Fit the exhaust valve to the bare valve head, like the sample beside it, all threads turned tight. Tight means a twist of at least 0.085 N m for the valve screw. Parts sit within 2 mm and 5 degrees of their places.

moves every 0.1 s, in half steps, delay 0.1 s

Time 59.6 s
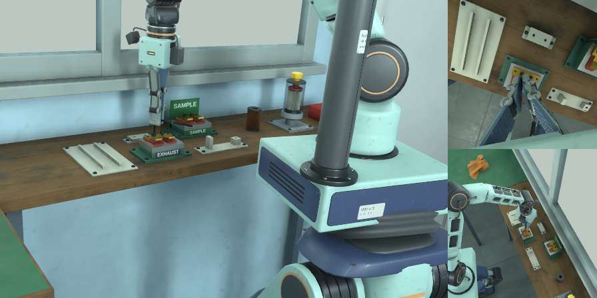C520 R470591541499600500514500599004e517466489

R500500504500416500500
R499498503500446500500
hold
hold
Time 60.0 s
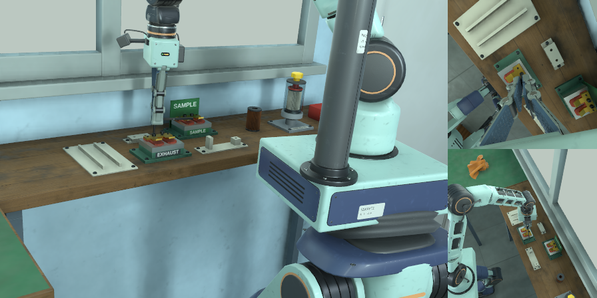C520 R470590542499600500465500594004e519466492

R500500500500500500500
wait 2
R500504500
R500506500501498497500
R500508500
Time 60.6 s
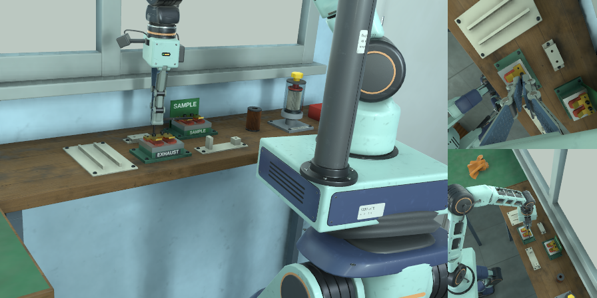C520 R471591542500600500464500593004e518466492

R499508498500504500500
R500506500500522500500
R502502499500536500500
R502502499500528500500
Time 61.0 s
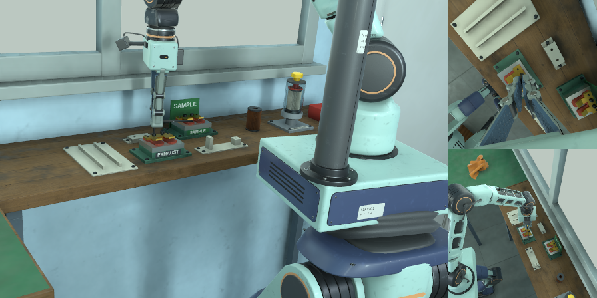C520 R470592542500600500477500597004e517467491

hold
R500502500
hold
hold
R500502500500492500500
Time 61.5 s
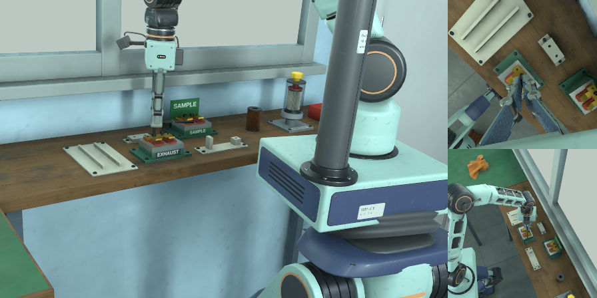C520 R470592542500600500481500598004e517467491

R500500500500482500500
R500494500500486500500
R500486500500486500500
R499486503500452500500
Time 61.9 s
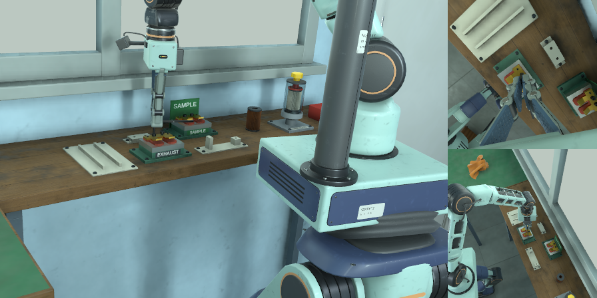C520 R470591542500600500472500596004e518466492

R498490504500412500500
R499492505500392500500
R498492504500388500500
R498492504500388500500e513496518
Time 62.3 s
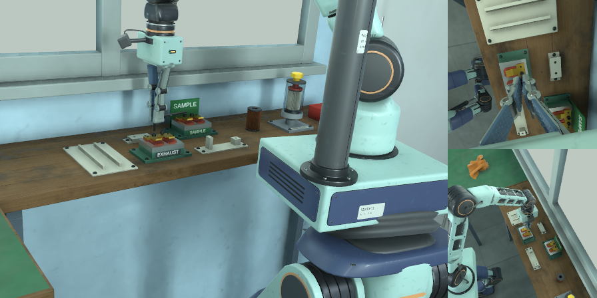C520 R470589543500600499420500560004e522464497

R498494504502390499500
R498494501502390499500
R498492501500388500500
R498494501499388498500
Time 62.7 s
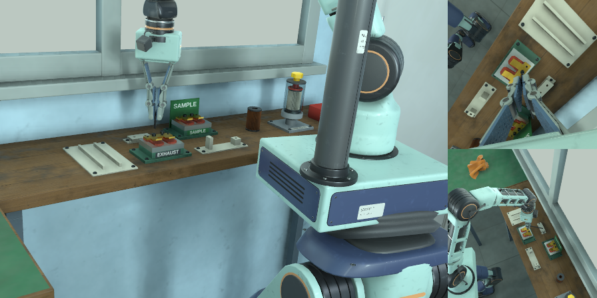C520 R470588543500600500402500481004e525464501

R498494501499388498500
R500494500500390500500
R503494501500390500500
R504494500502388499500
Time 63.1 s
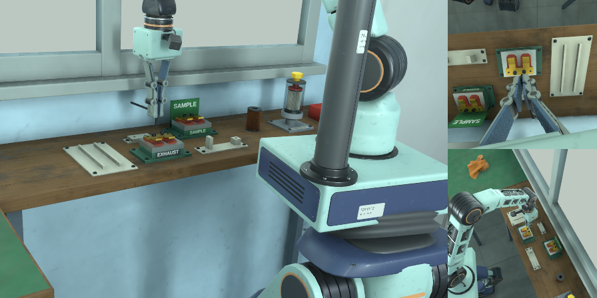C520 R469586543500600500449500414004e529463505

R504496500502388499500
R506496499499388498500
R506498499499390498500
R507498500499390498500
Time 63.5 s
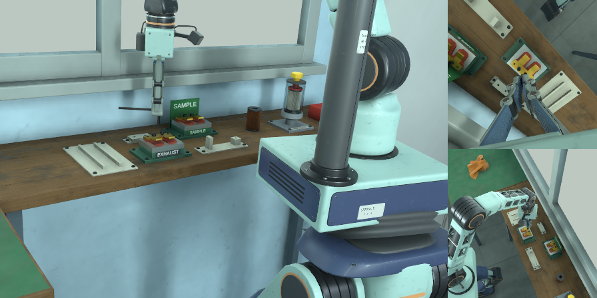C520 R470585543501600500530500405004e533463509

R509498499500388500500
R510500501500388500500
R511502503502390499500
R508502502501388497500
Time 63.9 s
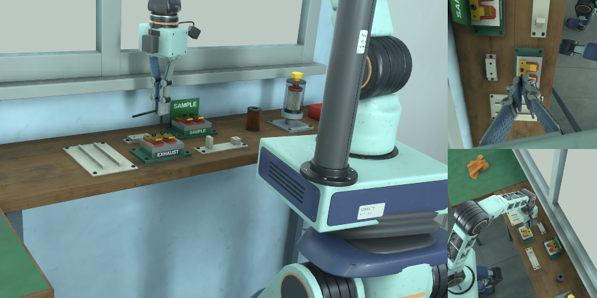C520 R472585543500600501591500459004e537462513

R507504500499394498500
R505502501500434500500
R503500501500478500500
hold
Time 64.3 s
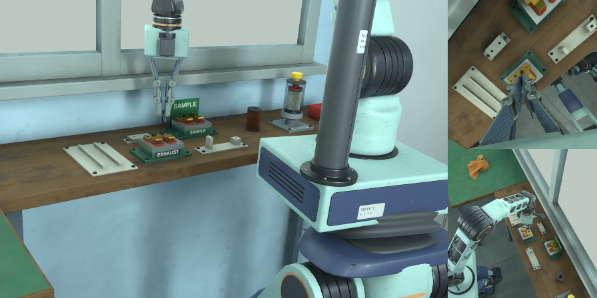C520 R474585543500600501598500518004e540463517

hold
R498514501500498500500
R498528501498494501500
R500526500
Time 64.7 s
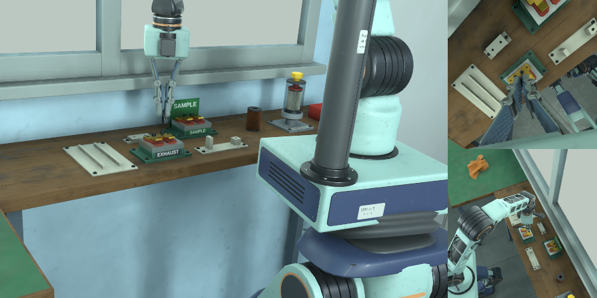C520 R473587543500600500598500520004e538464518

R500514500
R500508500
R500508500500508500500
R497508499500548500500
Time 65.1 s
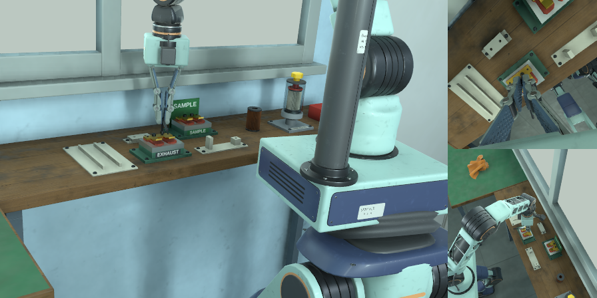C520 R474590543500600500598500520004e537465519

R496504500500592500500
R496502500500614500500e476496470
R496502500501618502500
R497502502501618502500
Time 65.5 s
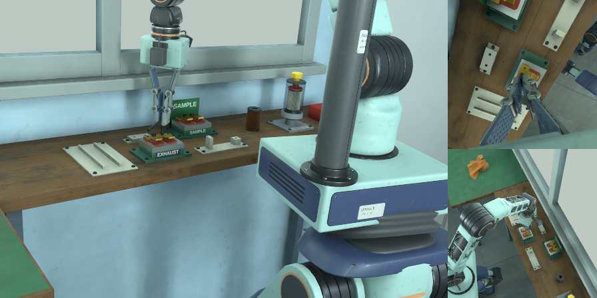C520 R473591543500600500589500455004e533464514

R497502502498618501500
R498502504498618501500
R498502504500616500500
R499502503501618502500
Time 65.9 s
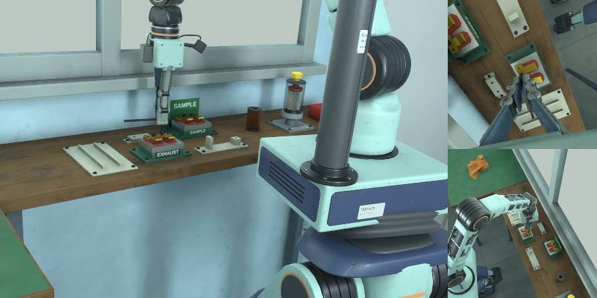C520 R472591544500600500521500402004e529464509

R500502504501618502500
R502502503500616500500
R502502503498616501500
R504502502499618503500e481502472
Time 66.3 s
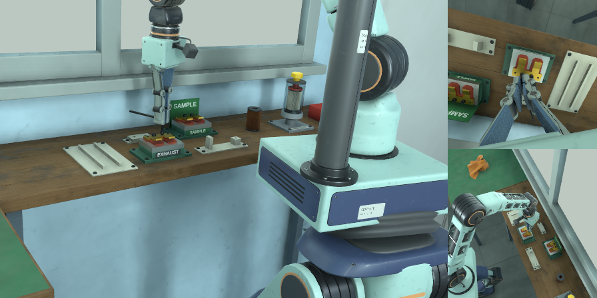C520 R473591545500600500439500421004e526464505

R503502501501618502500
R503502501500616500500
R503502498500616500500
R503502498500616500500
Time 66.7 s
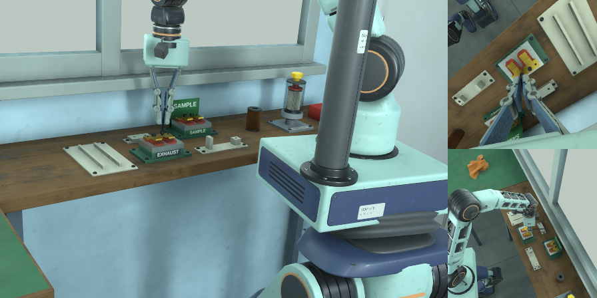C520 R474591546500600500400500498004e522465499

R502502496500616500500
R502502496498616501500
R502502496498618501500
R501502495500618500500
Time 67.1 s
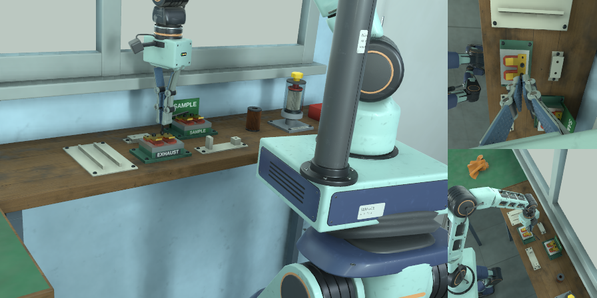C520 R475591546500600499434500575004e519466493

R500502493500618500500
R499502494500616500500e476512463
R499502494500616500500
R497502495500616500500
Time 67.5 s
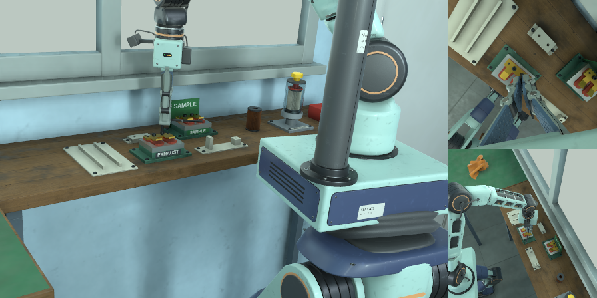C520 R475591545500600500517500599004e514468486

R497502495500608500500
R498502497500568500500
R499502498500524500500
R499502498
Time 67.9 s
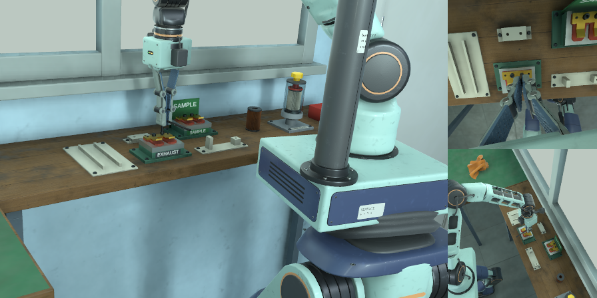C520 R475591544500600501572499570004e511470481

hold
hold
R500494500498490501500
R500486500498476501500
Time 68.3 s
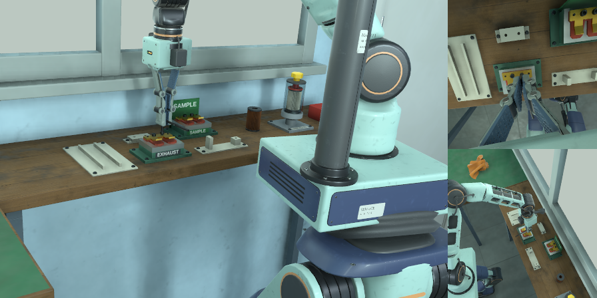C520 R475591544500600501570500571004e511470482

R501488502500438500500
R502496503502402499500
R503500505499384498500
R501500506499382498500
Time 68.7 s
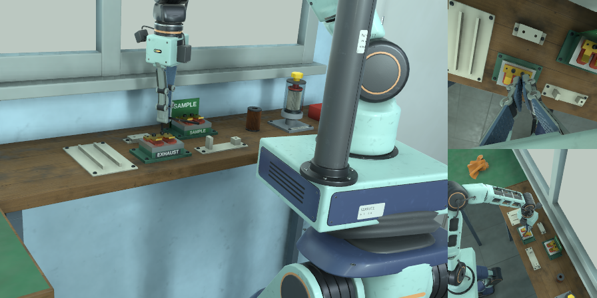C520 R475590544500600500514500599004e516467487

R499498505500380500500
R499500505500380500500
R499500505500382500500
R498500504500382500500
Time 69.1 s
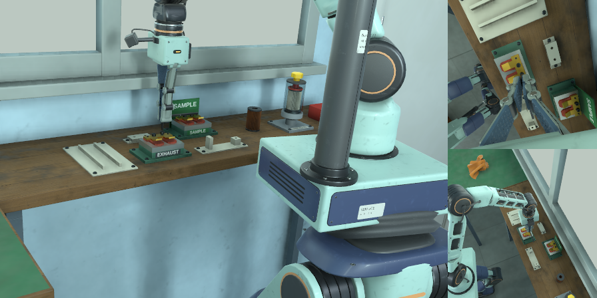C520 R474590546500600500431500572004e520465494

R497500502500384500500
R496500500500380500500e512498521
R496500500500380500500
R495500499502382499500
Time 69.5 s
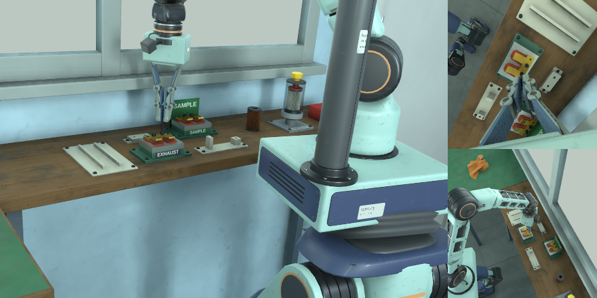C520 R473590546500600500400500492004e524464499

R496500500502380499500
R496500498499380498500
R496500498499382498500
R498500497500382500500
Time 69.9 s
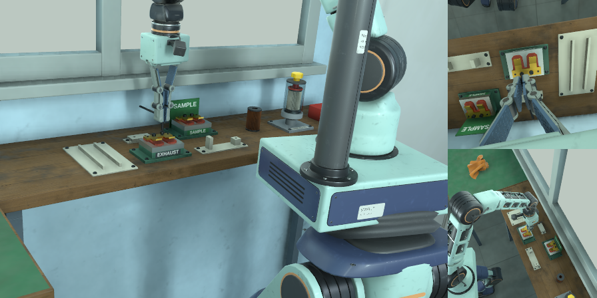C520 R473590545500600500444500417004e527464504

R499500494500382500500
R500500496502382499500
R500500496502380499500
R501500495499382498500
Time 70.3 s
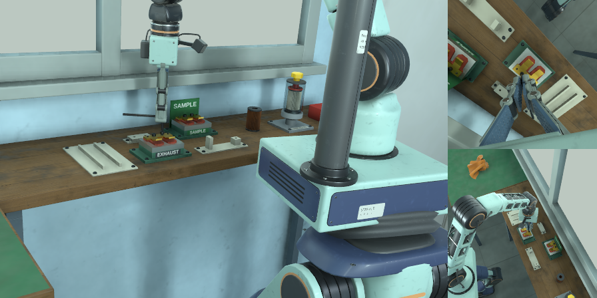C520 R472590544500600500530500405004e531463509

R502500496499382498500
R503502498500382500500
R503502498500382500500
R503500498500380500500
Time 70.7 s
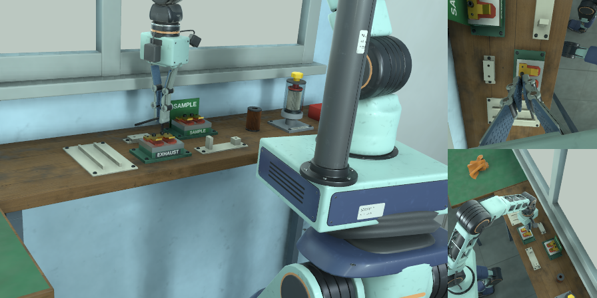C520 R473590543500600500593500463004e535464514

R503500498501380497500e514502520
R506500499501380497500
R504500500499380498500
R504500502500390500500
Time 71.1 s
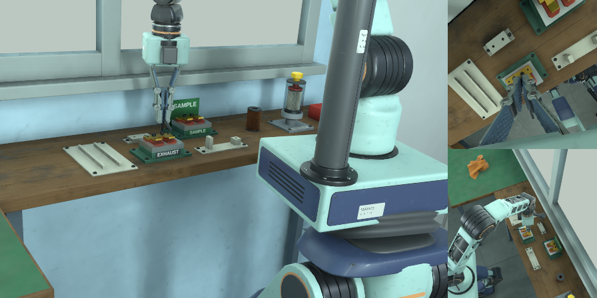C520 R474590543500600500586500550004e538465520

R502500503500432500500
R500500500500476500500
R500500500
hold
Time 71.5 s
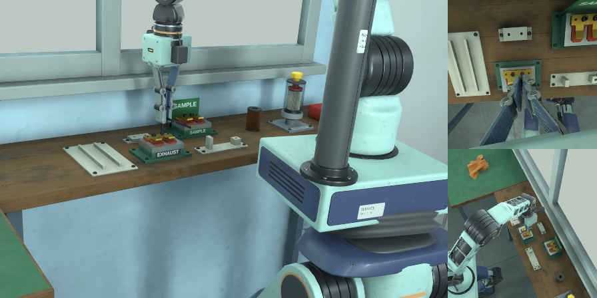C520 R474589543500600500567500574004e540465522

hold
R500502500
R500504500
R500508500
R500510500500508500500
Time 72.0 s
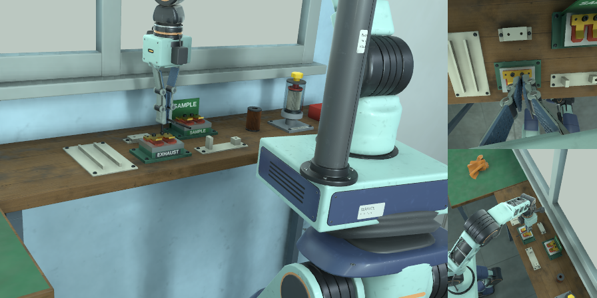C520 R474590543500600500567500574004e540466522

R499506498500550500500
R496502498500594500500
R496502498500614500500
R496502498501618502500
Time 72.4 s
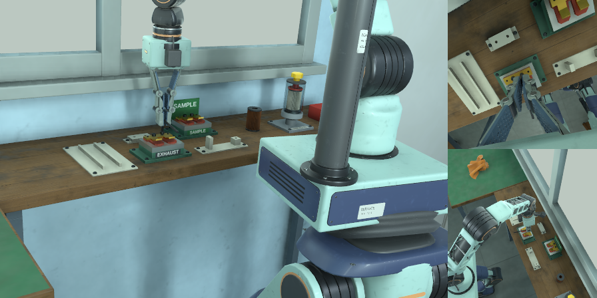C520 R474591543500600500597500525004e536465519

R496502500501620502500
R496502500498618501500
R497502502498620501500e477498472
R497502502501620502500
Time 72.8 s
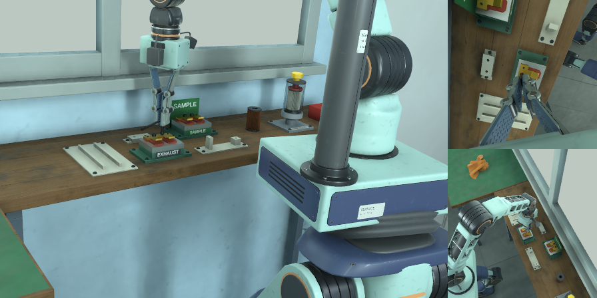C520 R473591544500600500580500440004e532464513

R498502504500618500500
R498502504500618500500
R500502504500618500500
R500502504501618502500
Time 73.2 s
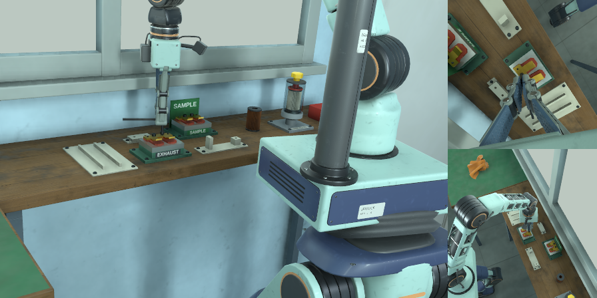C520 R472591545500600500503500400004e528464508

R502502503501620502500
R502502503500618500500
R504502502498618501500
R504502502498618501500
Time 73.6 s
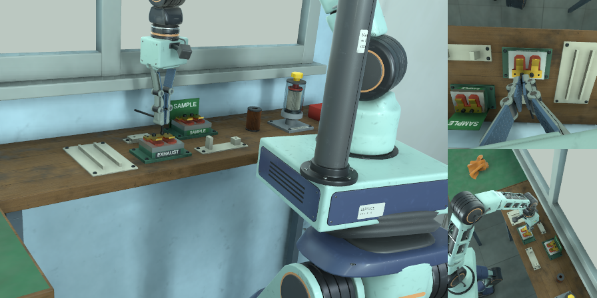C520 R473591546500600500424500435004e525464503

R505502501500620500500e480504470
R504502500500618500500
R504502500500618500500
R505502497500618500500
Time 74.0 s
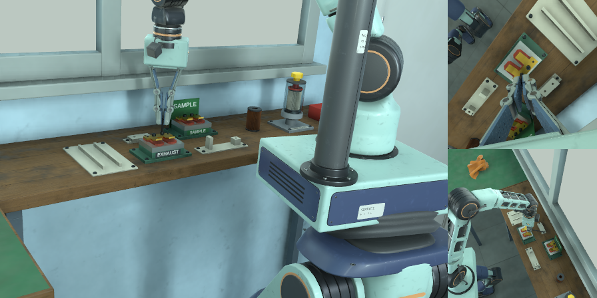C520 R474591546500600499402500518004e521465498

R505502497500620500500
R504502495500618500500
R502502496500618500500
R501502495499618498500
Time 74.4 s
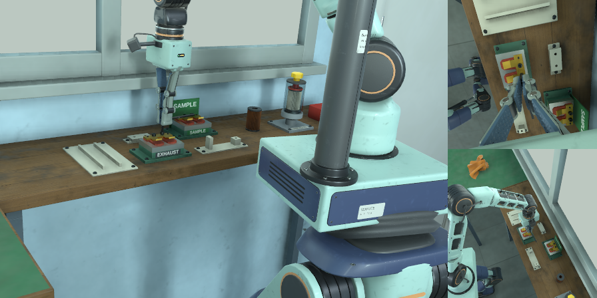C520 R475591545499600500454500589004e518466491

R501502495499618498500e471516463
R500502496500620500500
R499502494500618500500
R497502495500610500500
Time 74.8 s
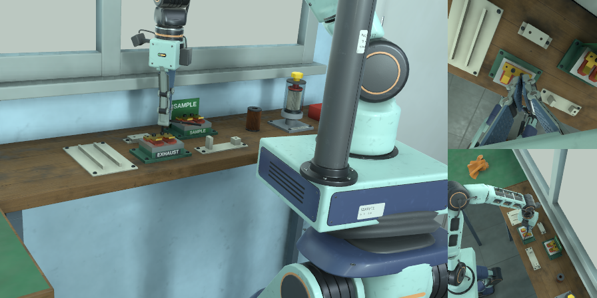C520 R475592545500600500540500592004e512469484

R498502497500570500500
hold
hold
hold
